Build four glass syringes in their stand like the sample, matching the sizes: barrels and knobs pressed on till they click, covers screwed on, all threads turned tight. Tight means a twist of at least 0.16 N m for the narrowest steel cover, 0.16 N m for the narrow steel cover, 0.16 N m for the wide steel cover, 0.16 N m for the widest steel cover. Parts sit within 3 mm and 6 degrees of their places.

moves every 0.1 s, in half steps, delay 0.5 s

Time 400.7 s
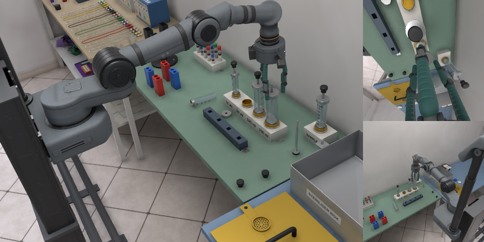C537 R552716569504600502547497588063e496637543

hold
hold
hold
hold
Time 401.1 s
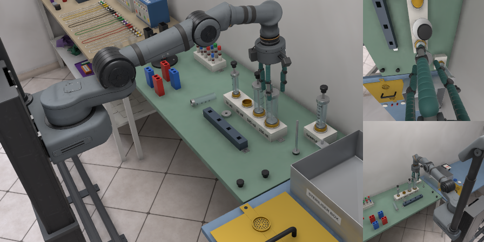C537 R552716568504600502537497593063e496637543

hold
R500500500500500500490
R500502500500508500500
R500502500502548501500
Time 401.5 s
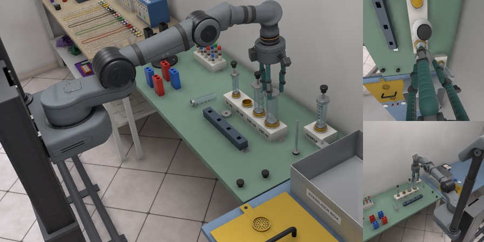C537 R552716569504600502537497593053e496637543

R502504501502592501500
R502504501504614501500
R502506501504616501500e501510498
R502504501506616502500
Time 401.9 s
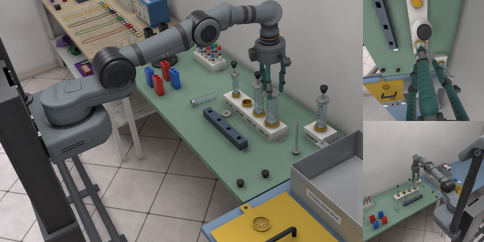C537 R552716569504600502538497592053e496637543

R501504503506616500500
R503504503506618500500
R503504503506618500500
R503504503506618500500e501504492
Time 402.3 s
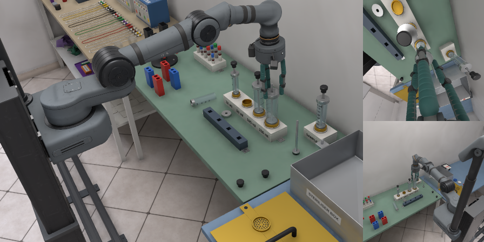C537 R552716568504600501582496558052e496637543

R503504503506616500500
R504504501508616501500
R506504502507618498500
R505504504504616500500
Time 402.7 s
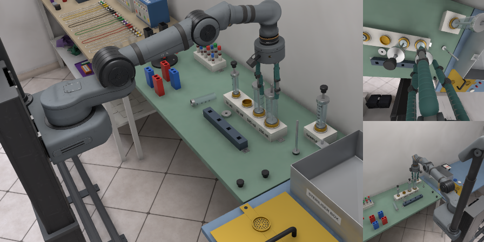C537 R551716568504600500597496474052e495637544

R505504504506618500500
R505504504507616498500
R505504504505616498500
R505504504504618500500
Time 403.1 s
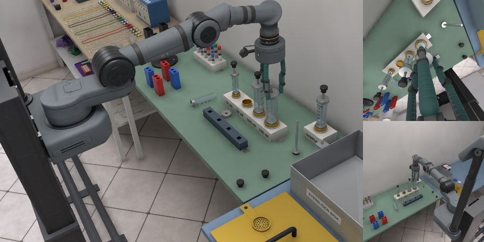C537 R551716568503600500541499409052e496638544

R506504502506616500500
R506504502507618498500e498498506
R506504502504618500500
R506502502503616499500
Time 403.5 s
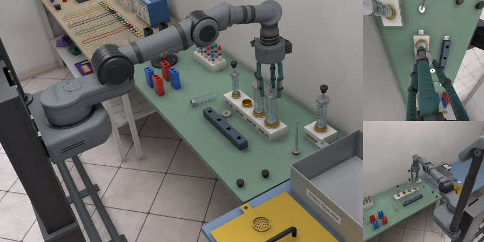C537 R551716568503600501457502410052e495637545

R506502502503616499500
R503502503503618499500
R504502501504618500500
R504502501504618500500
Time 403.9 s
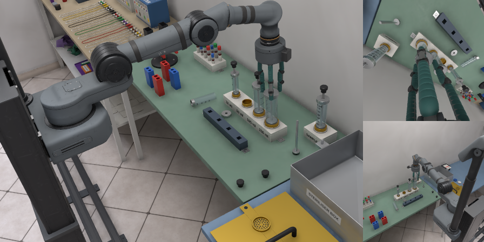C537 R551716568503600501403503476052e495638546

R506502502504610500500e501508498
R505502504503568499500
hold
hold
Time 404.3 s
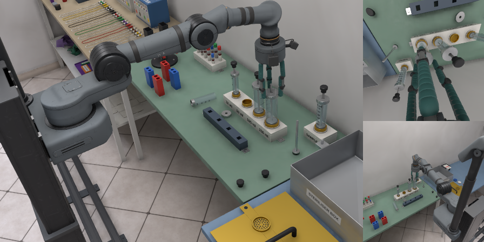C537 R551717568503600501419502559052e494642547

R506502502503500499500
hold
hold
R505502504503500499510
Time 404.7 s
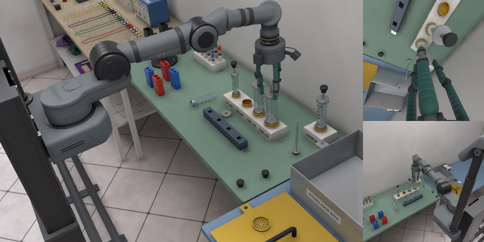C537 R551717568503600500481500598052e494644548

hold
hold
hold
R500498500501492498500
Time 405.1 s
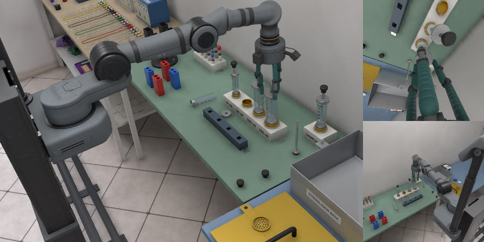C537 R551717568503600500481500598052e494644547

R500492500499452497500
R498488499496410499500
R498492499496390499500
R501498496498386499500
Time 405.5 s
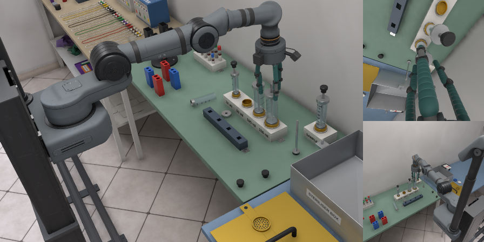C537 R552717569503600501481499598063e494644547

R500500500496386499500
R500500500496386499500
R499498502496386499500
R501500498496386499500
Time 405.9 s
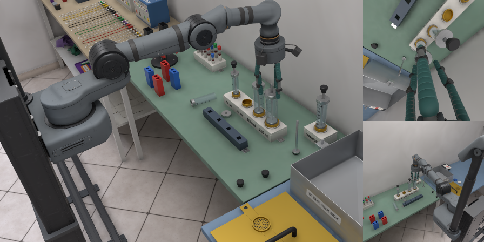C537 R552715569504600501440501580063e493640548

R503500499498386499500
R500500500497386501500
R500500500496386499500
R500500500496386499500
